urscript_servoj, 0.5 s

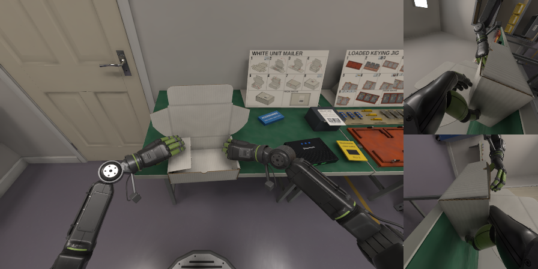R joints 23 40 -38 103 68 -38 -78, 515 -123 33, 70 12 -71, -4 99 14, 5, tips 12 35 124, 21 53 125, 4 56 125, -13 58 122, -28 60 109. L joints 2 20 -5 108 84 -49 -92, 481 107 80, 69 -40 -61, -6 80 -59, 61, tips 14 -12 125, 21 -87 126, 4 -89 125, -12 -91 122, -27 -93 108. Torso joints 446. Base. Head 0 47. Camera 99 0 585, 68 0 -73, 0 -100 0
servoj([0.4004, 0.7068, -0.6564, 1.7960, 1.1882, -0.6584, -1.3631]) # right
rq_move(243) # right
set_thumb([0.012, 0.035, 0.124]) # right
set_index([0.021, 0.053, 0.125]) # right
set_middle([0.004, 0.056, 0.125]) # right
set_ring([-0.013, 0.058, 0.122]) # right
set_little([-0.028, 0.060, 0.109]) # right
servoj([0.0415, 0.3421, -0.0941, 1.8801, 1.4667, -0.8540, -1.5990]) # left
rq_move(94) # left
set_thumb([0.014, -0.012, 0.125]) # left
set_index([0.021, -0.087, 0.126]) # left
set_middle([0.004, -0.089, 0.125]) # left
set_ring([-0.012, -0.091, 0.122]) # left
set_little([-0.027, -0.093, 0.108]) # left
set_torso([0.446])
set_base([0.000, 0.000, 0.0000])
set_head([-0.0009, 0.8188])

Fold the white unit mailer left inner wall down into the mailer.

servoj([0.3883, 0.7019, -0.6626, 1.7808, 1.2020, -0.6357, -1.3971]) # right
rq_move(255) # right
set_thumb([0.017, 0.056, 0.116]) # right
set_index([0.020, 0.045, 0.122]) # right
set_middle([0.004, 0.052, 0.123]) # right
set_ring([-0.013, 0.055, 0.121]) # right
set_little([-0.028, 0.058, 0.109]) # right
servoj([0.0499, 0.3431, -0.1368, 1.8964, 1.3529, -0.8255, -1.5715]) # left
rq_move(58) # left
set_thumb([0.015, -0.002, 0.124]) # left
set_index([0.021, -0.091, 0.125]) # left
set_middle([0.004, -0.091, 0.125]) # left
